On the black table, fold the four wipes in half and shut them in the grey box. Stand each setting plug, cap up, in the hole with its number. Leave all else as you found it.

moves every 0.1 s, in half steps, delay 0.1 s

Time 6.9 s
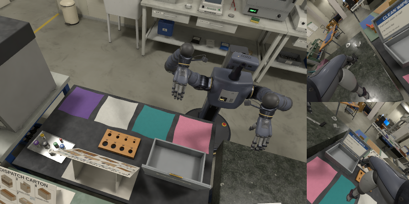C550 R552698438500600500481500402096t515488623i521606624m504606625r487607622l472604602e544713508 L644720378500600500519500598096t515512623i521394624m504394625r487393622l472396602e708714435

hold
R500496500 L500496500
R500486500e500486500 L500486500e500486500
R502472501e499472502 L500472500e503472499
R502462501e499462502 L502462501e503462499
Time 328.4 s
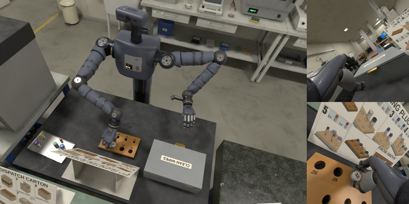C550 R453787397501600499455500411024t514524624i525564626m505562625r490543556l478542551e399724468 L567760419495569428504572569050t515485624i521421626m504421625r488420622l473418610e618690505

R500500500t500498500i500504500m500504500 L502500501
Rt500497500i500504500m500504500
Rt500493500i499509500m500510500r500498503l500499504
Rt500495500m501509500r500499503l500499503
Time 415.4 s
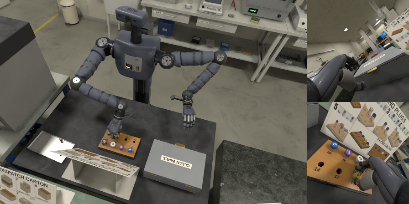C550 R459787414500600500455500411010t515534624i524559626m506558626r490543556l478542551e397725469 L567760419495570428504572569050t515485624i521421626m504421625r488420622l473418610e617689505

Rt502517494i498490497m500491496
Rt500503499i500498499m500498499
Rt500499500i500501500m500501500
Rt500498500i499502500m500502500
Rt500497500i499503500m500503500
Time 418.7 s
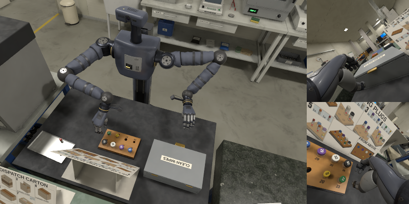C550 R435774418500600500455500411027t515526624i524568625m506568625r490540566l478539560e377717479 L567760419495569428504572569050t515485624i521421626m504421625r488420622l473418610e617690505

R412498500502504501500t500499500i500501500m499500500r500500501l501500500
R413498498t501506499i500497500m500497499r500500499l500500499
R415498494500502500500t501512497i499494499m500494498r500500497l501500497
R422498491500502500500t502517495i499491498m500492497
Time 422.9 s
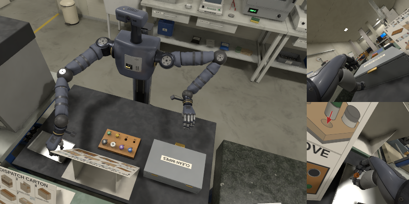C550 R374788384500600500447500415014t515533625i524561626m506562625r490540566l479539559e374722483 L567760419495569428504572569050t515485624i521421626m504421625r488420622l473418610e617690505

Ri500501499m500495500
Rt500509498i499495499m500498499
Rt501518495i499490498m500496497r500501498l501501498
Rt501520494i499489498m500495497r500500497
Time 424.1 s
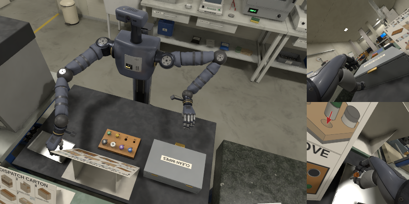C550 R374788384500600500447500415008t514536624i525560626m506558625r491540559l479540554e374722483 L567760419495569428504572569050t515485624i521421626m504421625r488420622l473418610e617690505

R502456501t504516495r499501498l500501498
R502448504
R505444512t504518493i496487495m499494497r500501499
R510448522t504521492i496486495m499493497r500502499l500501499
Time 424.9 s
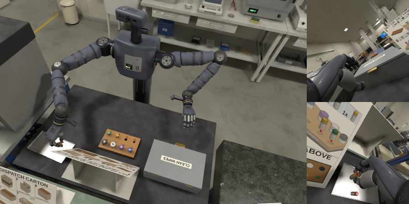C550 R378772392500600500447499415007t515537624i524560626m506557624r490543556l478542551e366714490 L567760419495569428504572569050t515485624i521421626m504421625r488420622l473418610e617690505

R557496584
R564498581500496500500
R565500571
R564500556503498499500
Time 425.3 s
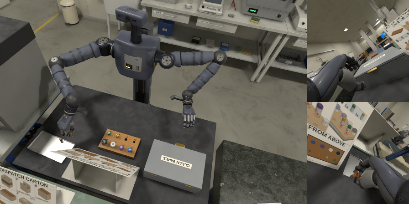C550 R391771410500600499450499414007t515537624i524560626m506557624r490543556l478542551e359713500 L567760419495569428504572569050t515485624i521421626m504421625r488420622l473418610e617690505

R561500534503498499500
R562500513503496499500
R565500503
R573500498500498500500
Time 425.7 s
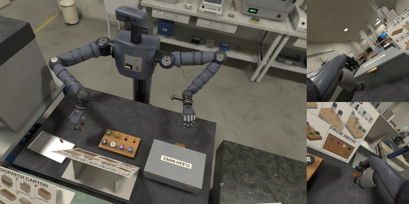C550 R404770418500600500451500413007t515537624i524560626m506557624r490543556l478542551e360713498 L567760419495569428504572569050t515485624i521421626m504421625r488420622l473418610e617690505

R579500495500498500500t504522491i497483493
R583500493
R585500489500498500500
R588500489500496500500
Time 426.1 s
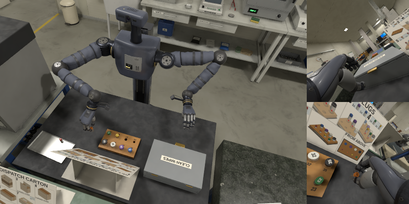C550 R421771418500600500452500412006t515537624i525560626m506556624r490543556l478542551e368715488 L567760419495569428504572569050t515485624i521421626m504421625r488420622l473418610e617690505

R591500491
R592502489
R593502487498498499500i495482493m500495498
R590502488
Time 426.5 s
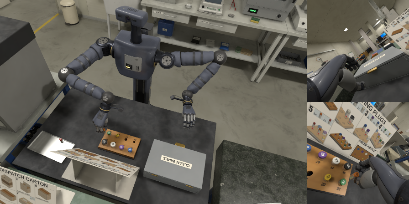C550 R441771415500600500454500411006t515537624i525560626m506556624r490543556l478542551e381716476 L567760419495569428504572569050t515485624i521421626m504421625r488420622l473418610e617690505

R586502488
R583502488
R578504490
R568510491
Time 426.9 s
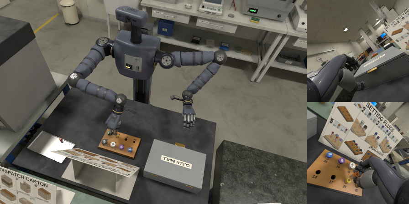C550 R460771412500600500455500411006t515537624i524561626m505556624r490543556l478542551e397717467 L567760419495569428504572569050t515485624i521421626m504421625r488420622l473418610e617690505

R550522494
R533532496
R515536497t503514495i497484494m501500499
R503532499
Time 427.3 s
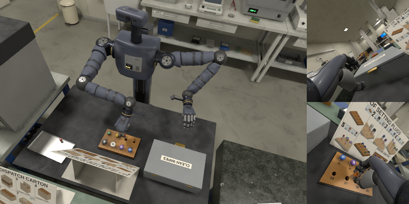C550 R472776411500600500455500411006t515537624i524561626m505556624r490543556l478542551e409719464 L567760419495569428504572569050t515485624i521421626m504421625r488420622l473418610e617690505

R499518502m501499500
Ri497485494
R500500500
hold
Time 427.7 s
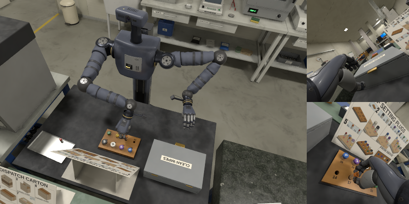C550 R473781411500600500455500411007t515536624i524561626m506557625r490543556l478542551e409722464 L567760419495569428504572569050t515485624i521421626m504421625r488420622l473418610e617690505

hold
hold
hold
R498500503496500502500t503517494i497484494m500498499
R500502504491500504500t503518494
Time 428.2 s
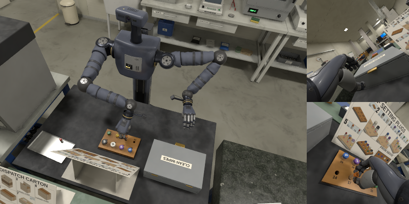C550 R473781411500600499455499411007t515536624i524560626m506557625r490543556l478542551e410722464 L567760419495569428504572569050t515485624i521421626m504421625r488420622l473418610e617690505

R501502503494500503500m500497499
R499504502
R498504499
R500506500
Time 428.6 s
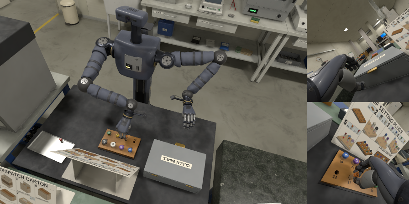C550 R473782411498600496455495411007t515536624i524560626m506557625r490543556l478542551e410722464 L567760419495569428504572569050t515485624i521421626m504421625r488420622l473418610e617690505

R500506500
R500506500
R500506500
R499508502t504519493i497483493
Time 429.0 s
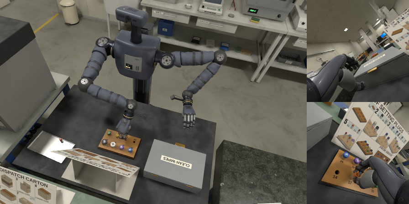C550 R473782411498600496455495411007t515536624i524560626m506556625r490543556l478542551e410722464 L567760419495569428504572569050t515485624i521421626m504421625r488420622l473418610e617690505

R499510502t504522492i496481493m500496498
R500510500t504524490i496480491m500495497
Rt505525489i495480491m500494497
hold
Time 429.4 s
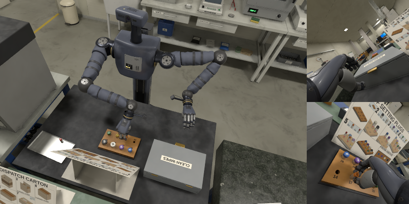C550 R473783411498600495455495411006t515537624i526559626m506556624r490543556l478542551e410723464 L567760420495569428504572569050t515485624i521421626m504421625r488420622l473418610e617690505

Rt505525490i495480491
hold
hold
hold
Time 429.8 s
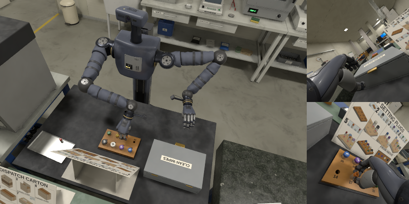C550 R473784411498600495455495411006t516537624i526560626m507556624r490543556l478542551e410723464 L567760419495569428504572569050t515485624i521421626m504421625r488420622l473418610e618690505

R499508502
R499512502
R499514502
R500514500
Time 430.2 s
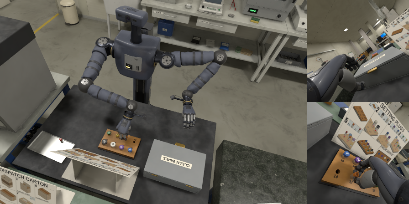C550 R473784411498600495455495411006t516537624i526559626m507556624r490543556l478542551e410723464 L567760420495569428504572569050t515485624i521421626m504421625r488420622l473418610e617690505

R500516500t504524490i494479491m499495498
R499516502
R497514501
Rt507523491i491480491m500497499
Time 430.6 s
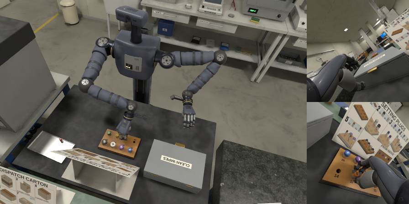C550 R473786411498600495455495411003t514538624i529557625m506555624r490543556l478542551e410724464 L567760420495569428504572569050t515485624i521421626m504421625r488420622l473418610e617690505

hold
hold
R497502501
R497498501t505517493i496483493
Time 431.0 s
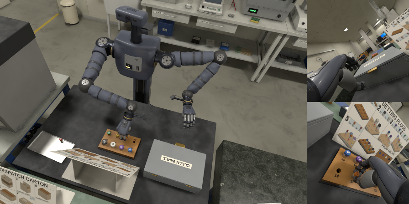C550 R473786411498600495455495411004t515538624i524561626m505554624r490543556l478542551e410724464 L567760420495569428504572569050t515485624i521421626m504421625r488420622l473418610e617690505

R498496499t501506498i499493498m500500499
Rt499499500i501500500m500501500
Rt498498500i500501500m500503500
Rt499497500i500502500m500504501
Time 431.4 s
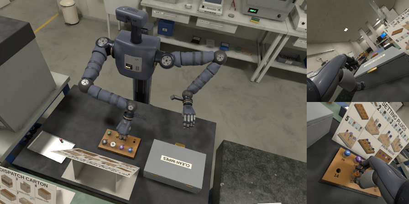C550 R473786411498600496455495411007t515536624i525563627m505554624r490543556l478542551e410724464 L567760419495569428504572569050t515485624i521421626m504421625r488420622l473418610e618690505

Rt499497499i499503499m500505500
R502500501t500492500i499506499m500510501r500500503l501498503
Ri499503499m501508501r500499504l501497504
Rr500498507l500499504
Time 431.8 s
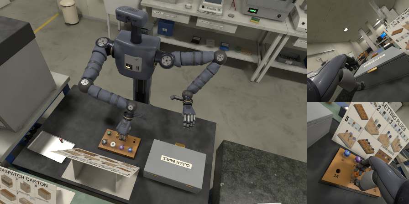C550 R473786411498600496455495411020t514531624i524568626m505563625r490542557l478541552e410724464 L567760419495569428504572569050t515485624i521421626m504421625r488420622l473418610e617690505

Rt501498500i500498500r500499504l500499502
Rr500500504l500500502
Rr500500502
Rr500500502l500500502
Rr500500502
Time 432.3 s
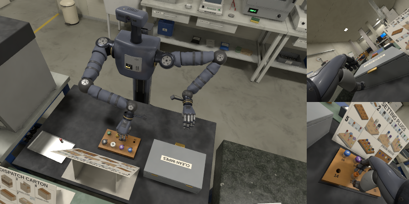C550 R473786411498600496455495411024t515528624i524566626m506566625r490541564l478540557e410724464 L567760419495569428504572569050t515485624i521421626m504421625r488420622l473418610e617690505

Rl500500502
R500498500r500499501
R500482500r500499501l501500501
R497466501l501500501
R490458501
R479458504503500499500
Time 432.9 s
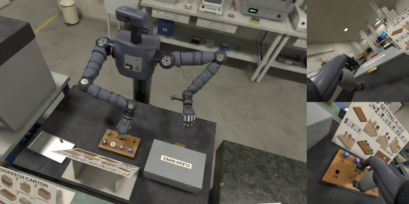C550 R473782411498600496455495411024t515527624i524566626m506566625r490540566l479540559e410722464 L567760419495569428504572569050t515485624i521421626m504421625r488420622l473418610e617690505

R454466508506500497500
R427478510506500497500e426492524
R414486512504500498500
R414494512
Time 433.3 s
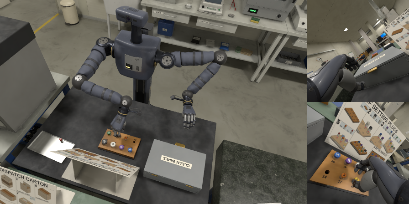C550 R463775413499600499455499411024t515527624i524566625m506566625r490540566l479540559e400718466 L567760419495569428504572569050t515485624i521421626m504421625r488420622l473418610e617690505

R418496510
R416498509502502501500
R414498508
R413498507500502500500
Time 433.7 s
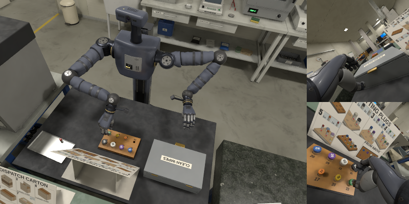C550 R444774415500600500454500411024t515527624i524566626m506566625r490540566l479540559e384716474 L567760419495569428504572569050t515485624i521421626m504421625r488420622l473418610e618690505

R411498506
R411498506500502500500
R413498502
R414498501500502500500
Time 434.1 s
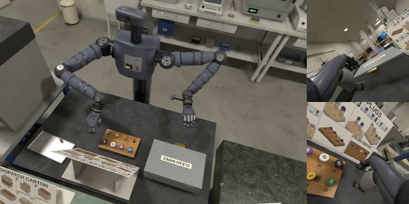C550 R425773416500600500453500412024t515527624i524566626m506566625r490540566l479540559e370714485 L567760419495569428504572569050t515485624i521421626m504421625r488420622l473418610e618690505

R414500501500504500500
R415500499
R416500493500504500500
R415500487
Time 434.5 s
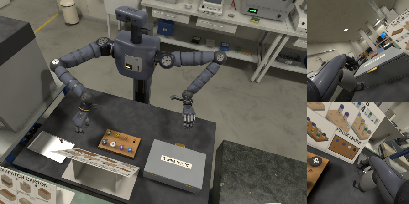C550 R406773416500600500451500413024t515527624i524566626m506566625r490540566l479540559e361713496 L567760419495569428504572569050t515485624i521421626m504421625r488420622l473418610e618690505

R414502480500504500500
R413504475500504500500
R419508471500504500500
R427510471499504502500
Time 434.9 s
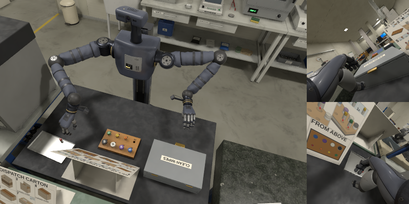C550 R387774412500600500449500414024t515527624i524566626m506566625r490540566l479540559e357713502 L567760419495569428504572569050t515485624i521421626m504421625r488420622l473418610e618690505

R438510475
R451512481
R464520486
R478526490
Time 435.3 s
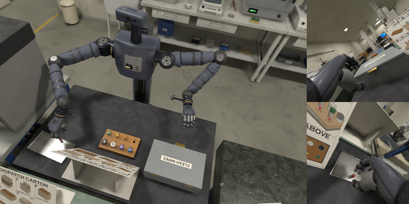C550 R373776407500600500447500415024t515527624i524566626m506566625r490540566l479540559e357714503 L567760419495569428504572569050t515485624i521421626m504421625r488420622l473418610e618690505

R489526496
R497522498
R500518500
R502518501
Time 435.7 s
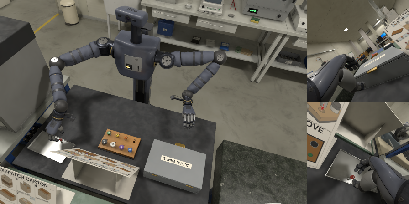C550 R370782405500600500448500415024t515527624i524566626m506566625r490540566l479540559e358716502 L567760419495569428504572569050t515485624i521421626m504421625r488420622l473418610e618690505

R500520500
R500520500
R500516500
R500512500
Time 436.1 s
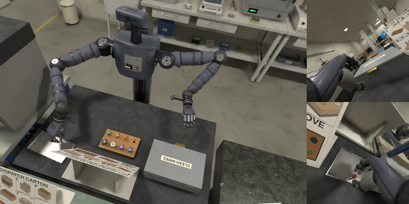C550 R370786405500600500447500415024t515527624i524566626m506566625r490540566l479540559e358718502 L567760419495569428504572569050t515485624i521421626m504421625r488420622l473418610e618690505

R500508500
R500506500
hold
hold
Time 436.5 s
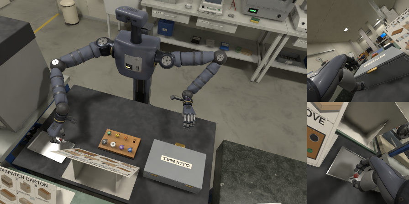C550 R370788405500600500447500415024t515527624i524566626m506566625r490540566l479540559e358719501 L567760419495569428504572569050t515485624i521421626m504421625r488420622l473418610e618690505

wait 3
R501500503
R501500505t500503500i500495500m500496500
Rt500504500m500495500
R502500501t500504500i500494500m500495500
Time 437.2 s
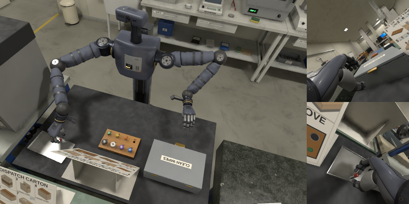C550 R370788406500600500447500415020t515529624i524564626m506564625r490540566l479540559e358719502 L567760419495569428504572569050t515485624i521421626m504421625r488420622l473418610e617690505

Rt500504500i500494500m500495500
Rt500503500i500494500m500495500
Rt500503500i500494500m500495500
Rt500504500i500493500m500495500
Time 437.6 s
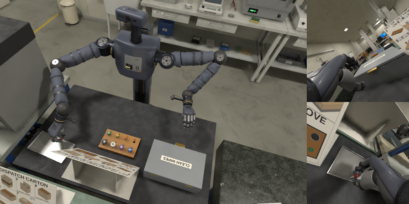C550 R370788406500600500447500415009t515533624i524557626m506557625r490540566l479540559e358719502 L567760419495569428504572569050t515485624i521421626m504421625r488420622l473418610e617690505

Rt500499500i499499499m500495500
Rt500503499i499496498m500498499
Rt501510497i498495497m500497497r500500498l500500499
Rt501515495i499494498m500497497r500500497l500500497
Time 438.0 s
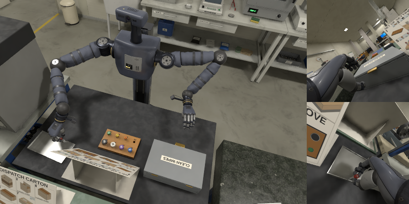C550 R370788406500600500447500415007t515532625i524554626m506554626r490540566l479540559e358719502 L567760419495569428504572569050t515485624i521421626m504421625r488420622l473418610e617690505

Rt501512496m500497498r500500497
Rt501510497r500500497l501500498
Rr500500497l501501498
Rt501508498m500495498r500500497l501501498
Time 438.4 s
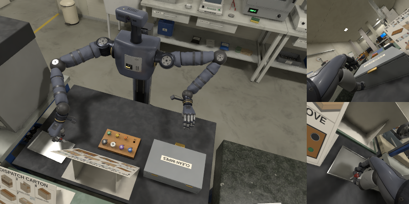C550 R370788406500600500447500415005t515535624i525555626m506555625r490540562l479540556e358719502 L567760419495569428504572569050t515485624i521421626m504421625r488420622l473418610e617690505

hold
Rr500500497l500500498
R499498502
R499486502
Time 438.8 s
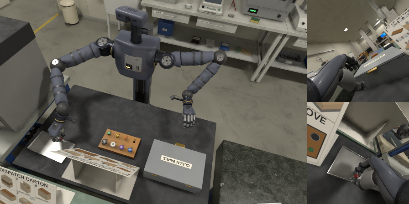C550 R370788406500600500447500415006t515534624i525554626m507555625r490540559l479541554e358719502 L567760419495569428504572569050t515485624i521421626m504421625r488420622l473418610e618690505

R500472500t501510497m499496498r500501498l500501498
R502458501
R501450503
R503444506r499501499
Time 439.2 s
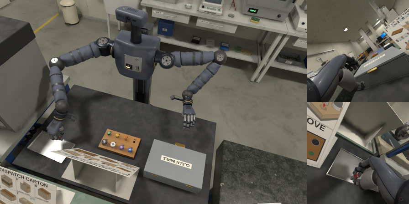C550 R370781406500600500447499415006t515534624i525554626m506555625r491541557l479541552e357717502 L567760419495569428504572569050t515485624i521421626m504421625r488420622l473418610e618690505

R511446513
R526462520
R542482527r500502499
R564494533501496498500
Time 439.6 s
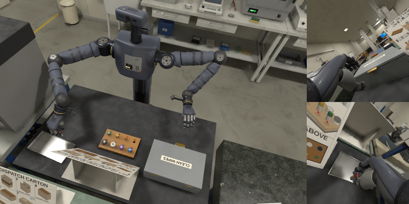C550 R374772410500600499447499415005t515534624i525554626m506555625r490541556l478542551e356712505 L567760419495569428504572569050t515485624i521421626m504421625r488420622l473418610e617690505

R581496536
R589496534502496501500
R593496527502496501500
R590498516500496500500
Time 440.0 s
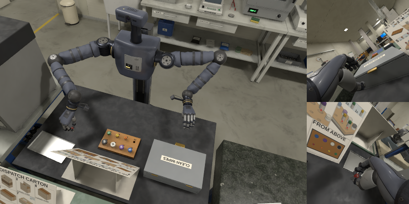C550 R392771417500600500450500413005t515534624i525554626m506555625r490543556l478542551e356712504 L567760419495569428504572569050t515485624i521421626m504421625r488420622l473418610e617690505

R583500505t501511497i498494498e524496459
R579502495501498498500t501512497
R578500493
R581498492500498500500i498493497m500495498
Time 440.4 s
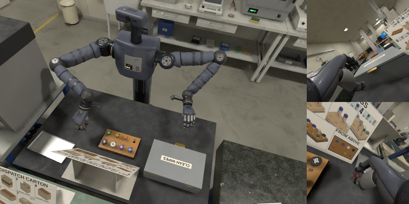C550 R410771418500600500451500413005t515535624i524555626m506555625r490543556l478542551e361712495 L567760419495569428504572569050t515485624i521421626m504421625r488420622l473418610e617690505

R582498490500496500500t501509497m500496498
R582500490i498494498
R582500490
R585500489500498500500
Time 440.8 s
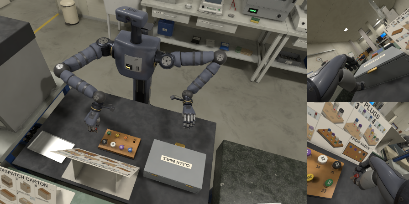C550 R428771416500600500453500412006t515535624i524555626m506555625r490543556l478542551e371713484 L567760419495569428504572569050t515485624i521421626m504421625r488420622l473418610e617690505

R585500489
R583500488
R584502487
R584502487500498500500
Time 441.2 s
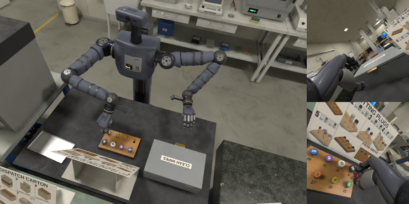C550 R447771413500600500454500411006t515535624i524555626m506555625r490543556l478542551e385714473 L567760419495569428504572569050t515485624i521421626m504421625r488420622l473418610e617690505

R583500488
R581500487
R580502486
R575502486
